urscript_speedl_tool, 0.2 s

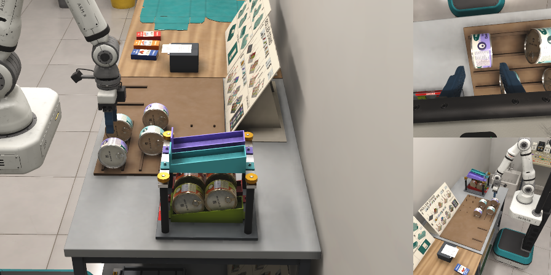R -264 890 1467, -1 100 0, 1 0 100, 57. Base. Camera 1044, 0 54 84, 100 -1 0

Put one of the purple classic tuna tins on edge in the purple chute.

speedl(in_tool([-0.006, 0.005, 0.061, 0.00, 0.04, 0.00]), a=5)
rq_move(124)
set_base([0.000, 0.000, 0.00])
